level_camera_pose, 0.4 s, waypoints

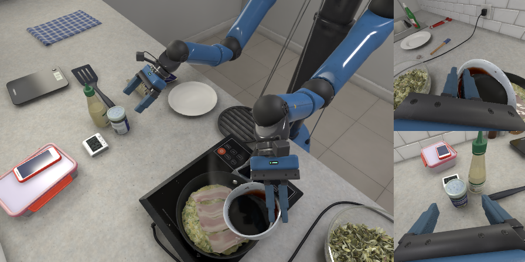R -216 601 623, -70 58 -43, -52 0 85, 94. L 172 507 185, 3 48 -88, -95 29 13, 14. Camera 713, 1 78 63, 100 -1 0
R446650406430558457448500585094 L543627296503548412405529513014

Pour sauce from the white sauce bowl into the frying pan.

L540625297510543410411544511001
